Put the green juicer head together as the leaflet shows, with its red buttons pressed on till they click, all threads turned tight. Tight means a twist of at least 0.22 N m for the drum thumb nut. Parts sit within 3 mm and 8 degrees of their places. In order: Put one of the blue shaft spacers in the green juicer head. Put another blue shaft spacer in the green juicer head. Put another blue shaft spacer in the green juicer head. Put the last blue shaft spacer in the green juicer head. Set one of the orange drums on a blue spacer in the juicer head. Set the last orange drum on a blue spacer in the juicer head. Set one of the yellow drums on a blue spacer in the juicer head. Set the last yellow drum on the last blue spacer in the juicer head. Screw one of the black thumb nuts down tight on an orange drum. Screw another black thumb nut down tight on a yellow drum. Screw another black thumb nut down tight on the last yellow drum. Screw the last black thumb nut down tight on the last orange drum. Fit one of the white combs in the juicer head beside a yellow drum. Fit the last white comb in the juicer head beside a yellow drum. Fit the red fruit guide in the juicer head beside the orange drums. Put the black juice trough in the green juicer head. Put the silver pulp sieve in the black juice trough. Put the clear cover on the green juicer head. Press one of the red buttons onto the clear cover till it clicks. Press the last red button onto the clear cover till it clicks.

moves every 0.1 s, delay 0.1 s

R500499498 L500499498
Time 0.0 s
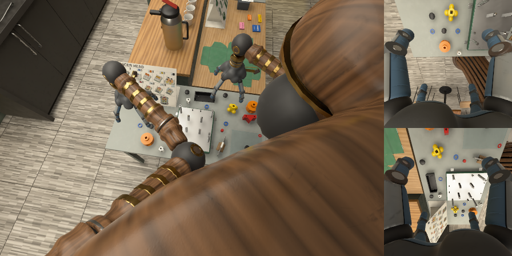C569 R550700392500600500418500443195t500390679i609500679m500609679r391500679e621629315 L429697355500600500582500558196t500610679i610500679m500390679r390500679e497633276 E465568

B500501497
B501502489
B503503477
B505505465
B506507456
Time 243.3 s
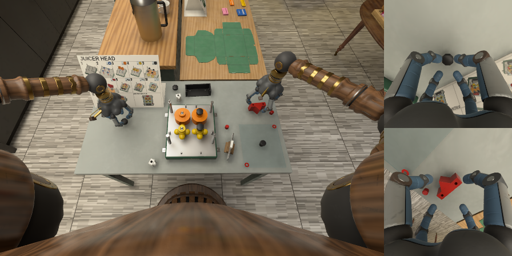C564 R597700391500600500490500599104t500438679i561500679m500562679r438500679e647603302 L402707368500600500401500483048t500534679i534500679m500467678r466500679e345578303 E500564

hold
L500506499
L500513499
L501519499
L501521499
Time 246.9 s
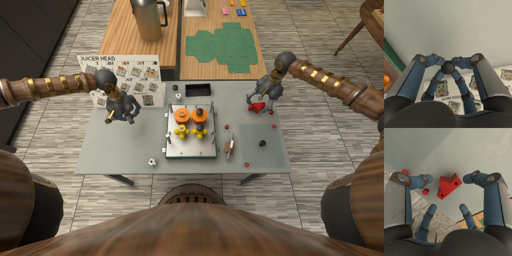C564 R597700391500600500490500599104t500438679i561500679m500562679r438500679e647603303 L423695362500600500421500439031t500525678i525500678m500475677r475500678e346585303 E500564

L552486485500466500500e518525516
L553485485500465500500e521527517
L553485484500465499500e525529518
L553485484500465499500e528530519
L552485484499465500500e532531520
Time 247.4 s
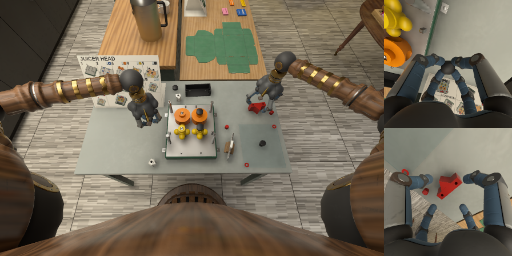C564 R597700391500600500490500599104t500438679i561500679m500562679r438500679e647603302 L452687354500600500476500403031t500525678i524500678m500475677r475500678e358600311 E500564

L552486484500464500500e536532520
L552488484500465500500e539533519
L551490485500466500500e542533517
L547493486500469499500e540524517
L537498488500475499500e532514515
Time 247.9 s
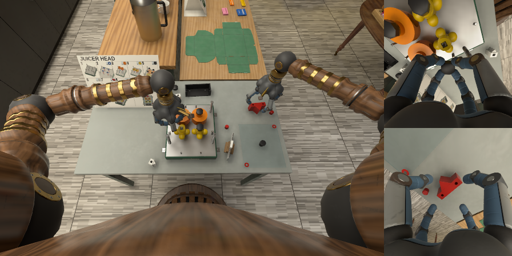C564 R597700391500600500490500599104t500438679i561500679m500562679r438500679e647603302 L480681346500600500540500408031t500525678i524500678m500475677r475500678e379616322 E500564

L525503492501482500500e523512509
L512507495501491500500e512509502
L503508497
L498504499500500499500
hold
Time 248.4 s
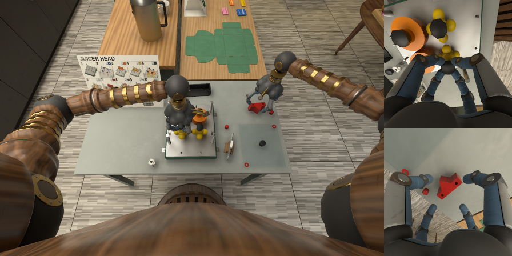C564 R597700391500600500490500599104t500438679i561500679m500562679r438500679e647603302 L487684344500600500555500416031t500525678i524500678m500475677r475500678e385620323 E500564

hold
hold
hold
hold
L498500499
Lt500489495i484500492r518502491
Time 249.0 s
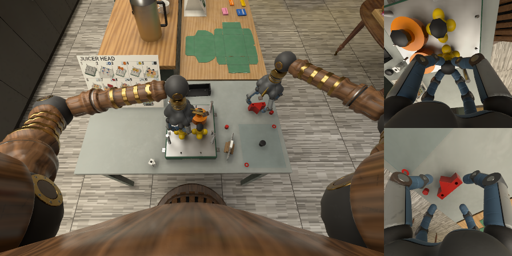C564 R597700391500600500490500599104t500438679i561500679m500562679r438500679e647603302 L487684344500600500554500416031t500525678i524500678m500475677r475500678e385620323 E500564

hold
L499499499
hold
hold
L499501499
L498503499
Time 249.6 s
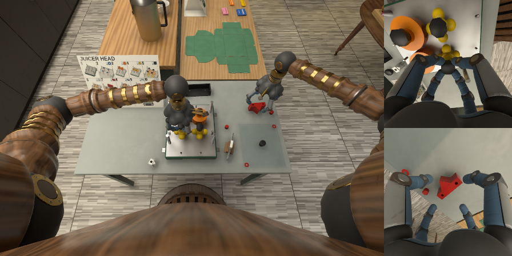C564 R597700391500600500490500599104t500438679i561500679m500562679r438500679e647603302 L487684344500600500554500416030t500525678i525500678m500475677r475500678e385621323 E500564

L498504499501500500500
L499505499
L500505499
L499505499
L499504499
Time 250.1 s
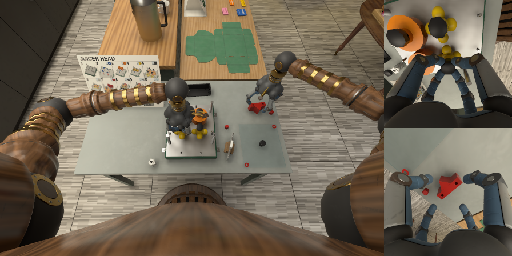C564 R597700391500600500490500599104t500438679i561500679m500562679r438500679e647603302 L487687344500600501554501416030t500525678i525500678m500475677r475500678e385622322 E500564

L499502499
L499500499500500500500
hold
hold
L499500499500513500500
L499500499500527500500e498480514
